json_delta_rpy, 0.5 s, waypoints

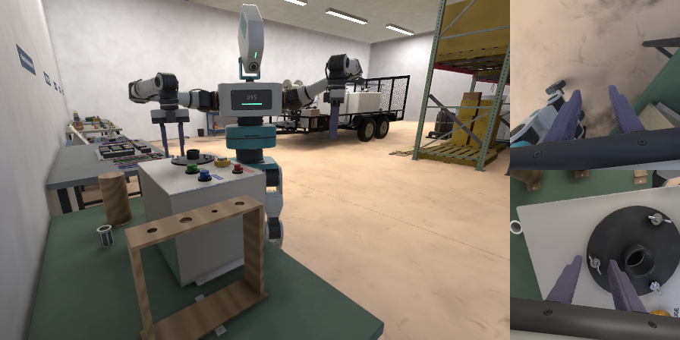R 445 -331 331, 0 0 -100, -25 97 0, 45. L 462 290 389, 0 0 -100, 95 -33 0, 47. Base. Camera 1362 -122 522, -95 10 -28, 11 99 -2

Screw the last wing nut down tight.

{"right": {"position": {"x": 0.1, "y": 0.2, "z": -0.1}, "rotation": {"roll": -0.2, "pitch": 0.0, "yaw": 12.3}, "grip": 0.04}, "left": {"position": {"x": -0.3, "y": -0.8, "z": 0.4}, "rotation": {"roll": 0.2, "pitch": -0.1, "yaw": 0.0}}, "base": {"forward": 0.1, "left": 0.1, "turn_left": 0.0}}
